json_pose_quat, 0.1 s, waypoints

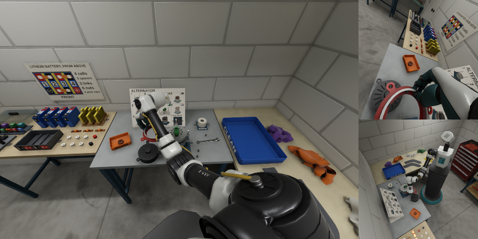R 597 -215 204, -6 -4 -100, 86 51 -7, 0, tips 15 41 123, 24 53 125, 6 52 125, -10 43 56, -22 42 51. Base. Head -37 41. Camera 61 -53 733, 60 -45 -66, -60 -80 0
{"arm": {"position": [0.597, -0.215, 0.204], "rotation": [0.017, -0.494, -0.869, 0.032], "gripper": 0.000, "thumb": [0.015, 0.041, 0.123], "index": [0.024, 0.053, 0.125], "middle": [0.006, 0.052, 0.125], "ring": [-0.010, 0.043, 0.056], "little": [-0.022, 0.042, 0.051]}, "base": [0.000, 0.000, 0.000], "head": [-0.647, 0.722]}

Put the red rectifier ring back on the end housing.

{"arm": {"position": [0.586, -0.270, 0.217], "rotation": [0.019, -0.497, -0.867, 0.035], "thumb": [0.023, 0.085, 0.092], "index": [0.017, 0.029, 0.111], "middle": [0.004, 0.030, 0.110], "ring": [-0.010, 0.042, 0.056], "little": [-0.021, 0.041, 0.052]}}
